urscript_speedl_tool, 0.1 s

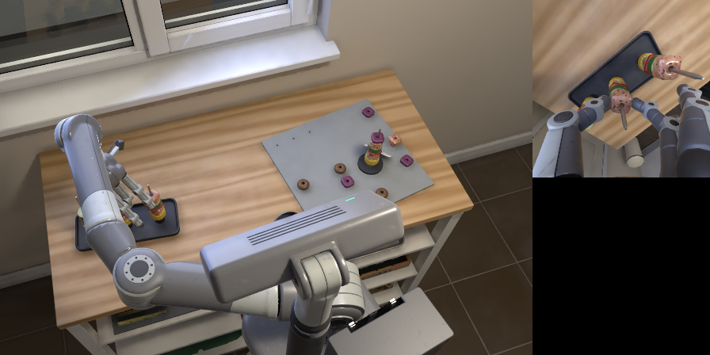R -412 1276 751, 9 99 -5, 87 -11 -48, 33, tips 0 -29 176, 30 100 175, 0 26 178, -30 102 174. Base. Camera 2266, 0 84 54, 100 0 0

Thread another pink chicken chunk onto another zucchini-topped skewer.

speedl(in_tool([0.000, 0.000, 0.000, 0.00, 0.00, 0.00]), a=5)
rq_move(191)
set_thumb([0.000, -0.026, 0.003])
set_index([0.000, 0.000, 0.000])
set_middle([0.000, 0.017, 0.003])
set_ring([0.000, 0.000, 0.000])
set_base([0.000, 0.000, 0.00])
